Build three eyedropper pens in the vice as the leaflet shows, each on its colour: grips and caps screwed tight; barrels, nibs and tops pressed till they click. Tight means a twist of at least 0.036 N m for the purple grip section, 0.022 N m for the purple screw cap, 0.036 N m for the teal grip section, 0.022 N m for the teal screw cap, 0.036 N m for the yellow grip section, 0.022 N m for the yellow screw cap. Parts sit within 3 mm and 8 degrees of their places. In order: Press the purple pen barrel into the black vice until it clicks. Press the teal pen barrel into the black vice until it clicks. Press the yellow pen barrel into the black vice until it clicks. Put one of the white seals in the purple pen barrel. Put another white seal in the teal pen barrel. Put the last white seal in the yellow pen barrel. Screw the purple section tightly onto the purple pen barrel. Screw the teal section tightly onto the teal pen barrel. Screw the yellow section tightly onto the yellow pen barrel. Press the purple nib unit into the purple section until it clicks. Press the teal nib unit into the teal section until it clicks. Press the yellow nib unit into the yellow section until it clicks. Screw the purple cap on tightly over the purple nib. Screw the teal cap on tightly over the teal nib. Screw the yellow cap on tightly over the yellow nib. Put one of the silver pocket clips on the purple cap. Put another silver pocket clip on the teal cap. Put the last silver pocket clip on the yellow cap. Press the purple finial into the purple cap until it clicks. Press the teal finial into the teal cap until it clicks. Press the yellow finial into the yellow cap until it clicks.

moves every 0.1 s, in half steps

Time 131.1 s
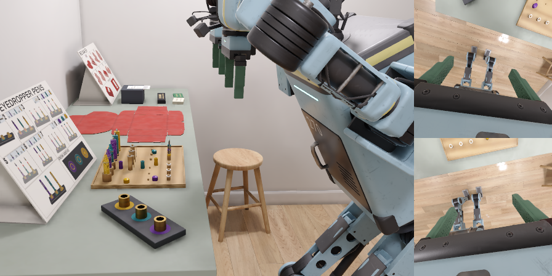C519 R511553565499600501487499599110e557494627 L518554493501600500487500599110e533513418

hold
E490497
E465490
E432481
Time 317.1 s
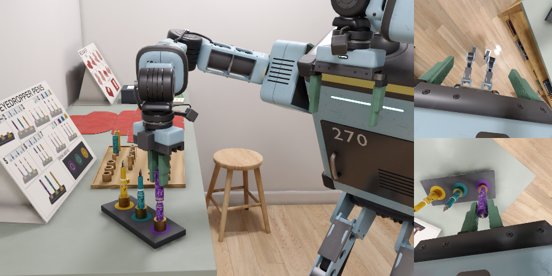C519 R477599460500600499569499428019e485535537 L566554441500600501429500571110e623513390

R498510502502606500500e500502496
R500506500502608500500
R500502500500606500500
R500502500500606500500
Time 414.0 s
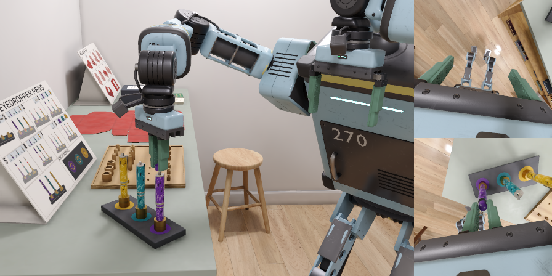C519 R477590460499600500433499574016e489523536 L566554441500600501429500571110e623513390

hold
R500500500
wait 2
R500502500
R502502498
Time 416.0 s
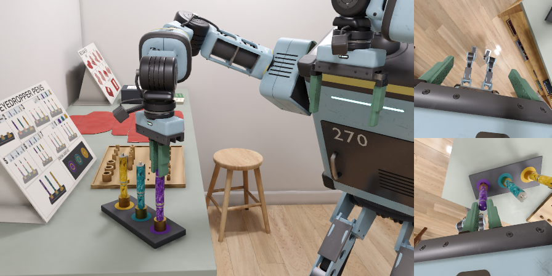C519 R477593460498600500433499574016e489524536 L566554441500600501429500571110e623513390

hold
R500512502
R500504502
R498500502
R498496500
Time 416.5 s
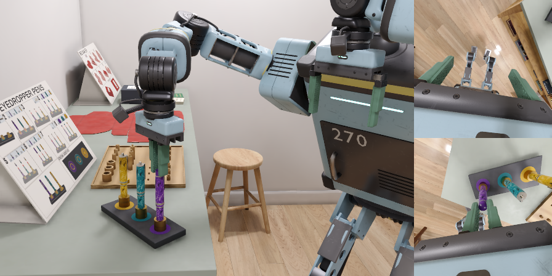C519 R477593460499600500432499574016e489524536 L566554441500600501429500571110e623513390

hold
R500496500
hold
hold
R500500500
hold
hold
hold
R500500500500500500510
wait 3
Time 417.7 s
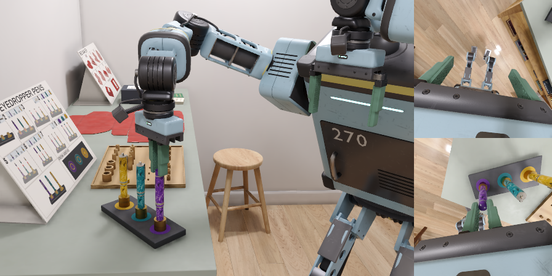C519 R477593460499600500433499574016e489524536 L566554441500600501429500571110e623513390

hold
hold
hold
hold
R500478502
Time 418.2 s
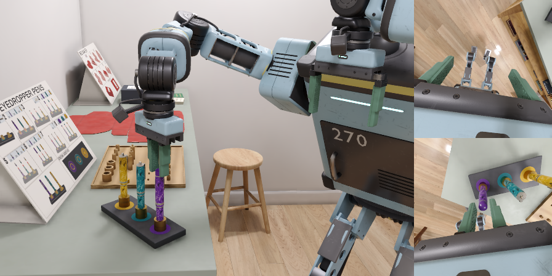C519 R477593460499600500433499574026e489524536 L566554441500600501429500571110e623513390

R499456510500498500500
R495460541
R489480578500496500500
R485500605500492500500
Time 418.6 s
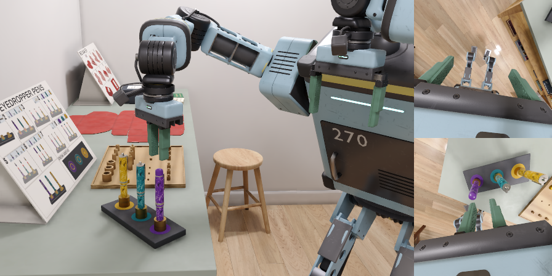C519 R476586469499600500431499573026e489522545 L566554440500600501429499571110e623513390

R484516615500490500500
R484526617500488500500
R484528619502486500500e512554611
R482530619502486500500e519562608
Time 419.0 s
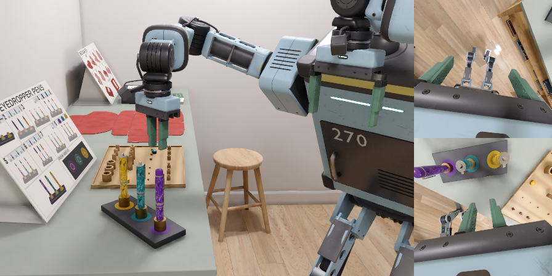C519 R472590495498600500425499566026e491530570 L566554441500600501429499571110e623513390

R482530619502486500500e527570602
R482530617502486500500
R482528617500486500500
R482530617500486500500
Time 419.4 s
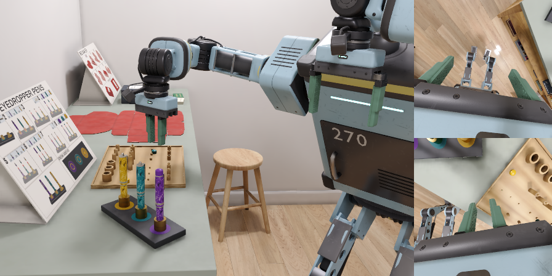C519 R468596521498600499419499558026e499547593 L566554441500600501429499571110e623513390

R480530617502486500500
R480530619502486500500
R480528619502488502500
R480528619502488502500
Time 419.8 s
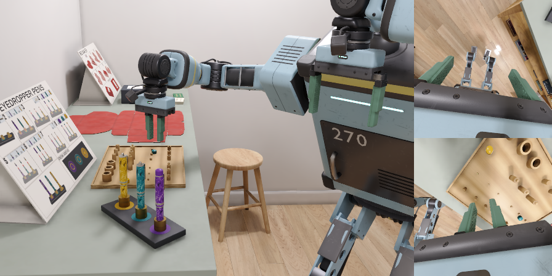C519 R464603547499600499413499549026e512567606 L566554441500600501429500571110e623513390

R478528620502486502500e559546535
R478532620502486500500e557522535
R480534619504488500500e553504534
R480540613502492502500e546498529
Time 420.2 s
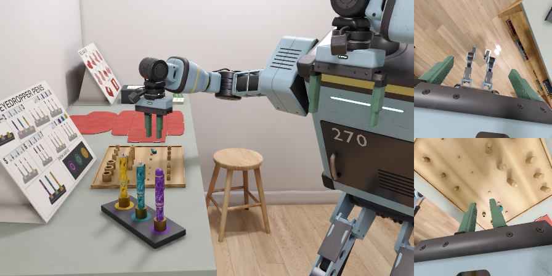C519 R460610573499600500408499540026e524574613 L566554441500600501429500571110e623513390

R482548601502494502500e537504520
R488550568502496502500e523510509
R492544531
R495526509
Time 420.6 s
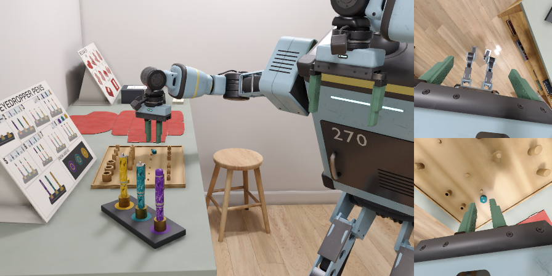C519 R458620589498600501407498537026e530576616 L566554441500600501429500571110e623513390

hold
hold
hold
R502512504500500498500
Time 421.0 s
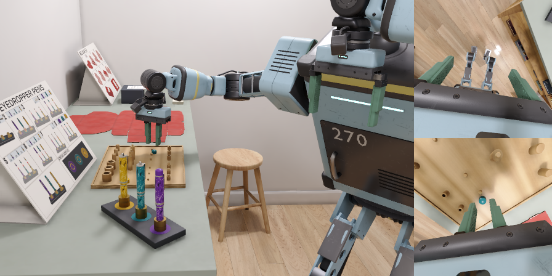C519 R458622589498600501407498537026e530576616 L566554441500600501429500571110e623513390

R503526506
R502532504
R502528500
R500520500
